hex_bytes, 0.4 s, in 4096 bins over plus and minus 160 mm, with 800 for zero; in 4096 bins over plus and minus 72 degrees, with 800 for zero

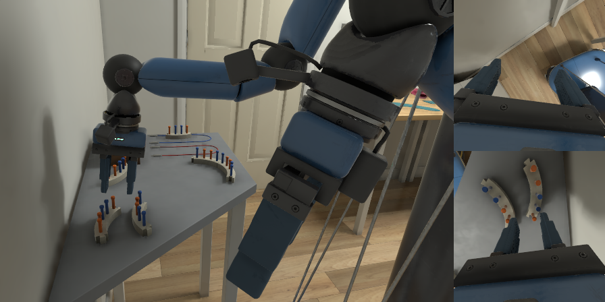R -203 326 579, -10 99 -9, -98 -11 -17, 38. L 49 183 231, -33 94 -7, 42 21 88, 94. Base. Camera 397, 2 38 93, 100 -6 0

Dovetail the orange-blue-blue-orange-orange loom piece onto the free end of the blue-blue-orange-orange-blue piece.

98092385987F8368DB97A7FF800804800800800000800800800
